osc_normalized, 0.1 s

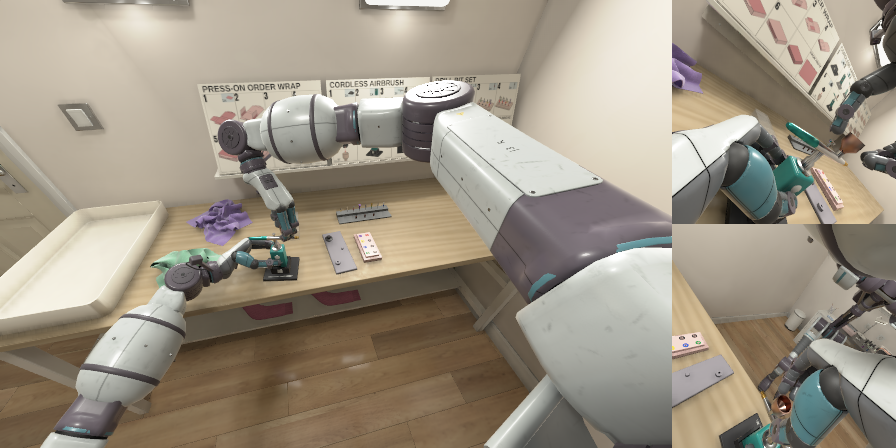R 704 -152 190, 0 2 -100, -99 -14 0, 37, tips 21 29 153, 30 87 154, 6 87 154. L 725 -118 69, -44 -86 -26, -89 45 0, 30, tips 21 -33 153, 29 -83 155, 5 -83 154. Camera 208 -42 609, 67 -38 -64, -50 -87 0

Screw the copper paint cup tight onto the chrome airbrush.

[0.000, 0.000, 0.000, 0.003, 0.007, 0.143, 0.37, 0.000, 0.000, 0.000, 0.000, 0.000, 0.000, 0.000, 0.000, 0.000, 0.000, 0.000, 0.000, 0.000, 0.000, 0.000, 0.74, 0.000, 0.000, 0.000, 0.000, 0.000, 0.000, 0.000, 0.000, 0.000]
